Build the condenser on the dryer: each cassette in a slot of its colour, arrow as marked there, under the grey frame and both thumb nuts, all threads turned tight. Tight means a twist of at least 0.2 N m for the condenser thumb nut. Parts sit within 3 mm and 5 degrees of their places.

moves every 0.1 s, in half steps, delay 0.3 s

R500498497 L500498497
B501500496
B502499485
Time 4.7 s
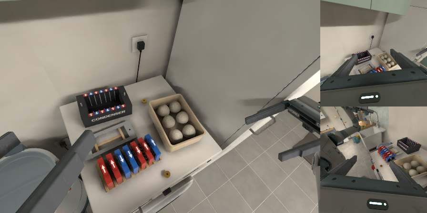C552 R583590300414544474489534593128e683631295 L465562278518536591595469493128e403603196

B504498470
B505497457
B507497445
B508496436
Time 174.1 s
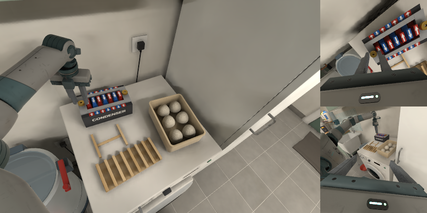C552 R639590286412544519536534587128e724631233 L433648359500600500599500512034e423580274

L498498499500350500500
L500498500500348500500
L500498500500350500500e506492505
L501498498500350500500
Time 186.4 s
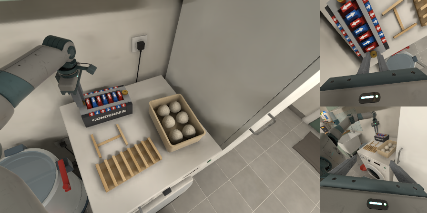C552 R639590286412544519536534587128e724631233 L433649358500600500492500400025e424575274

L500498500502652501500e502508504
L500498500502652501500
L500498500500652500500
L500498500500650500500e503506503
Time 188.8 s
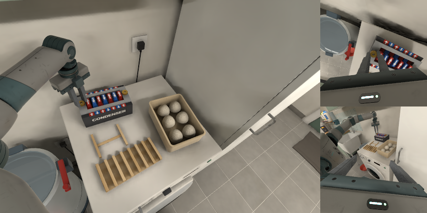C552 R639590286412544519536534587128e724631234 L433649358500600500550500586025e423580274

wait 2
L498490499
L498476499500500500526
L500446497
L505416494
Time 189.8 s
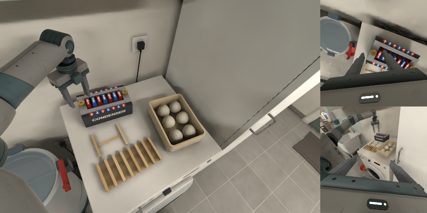C552 R639590287412544519536534587128e724631233 L433640358500600500552500586070e423576273

L575474455e493484484
L572488456
L557496464
L539498475
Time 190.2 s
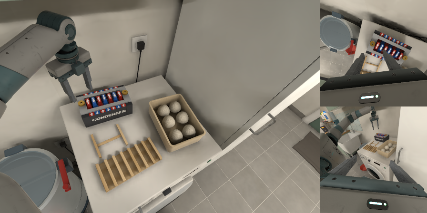C552 R639590286412544519536534587128e724631233 L442628354500600500552500586070e422570271

L521498486
hold
L503498497501500498500
hold
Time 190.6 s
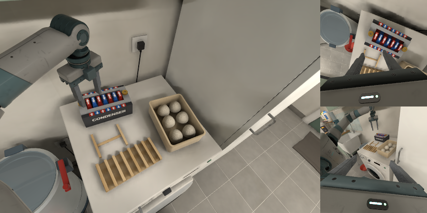C552 R639590286412544519536534587128e724631234 L450628349500600500552500586070e421569269

hold
L500498497
hold
hold
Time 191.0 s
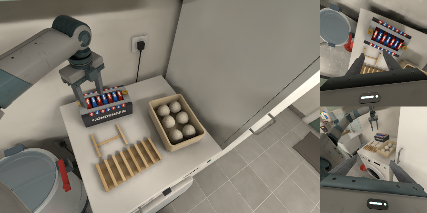C552 R639590286412544519536534587128e724631234 L451628348500600500552500586070e421570269

hold
hold
hold
hold
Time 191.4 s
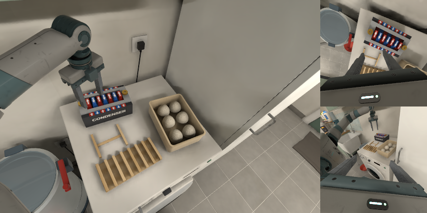C552 R639590286412544519536534587128e724631233 L451628348500600500552499586070e421570269

hold
hold
hold
hold
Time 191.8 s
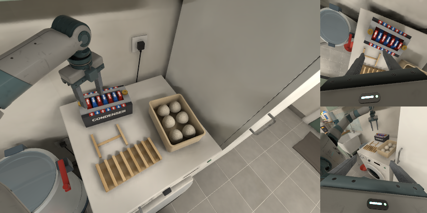C552 R639590286412544519536534587128e724631233 L451628348500600500552499586070e421570269

done
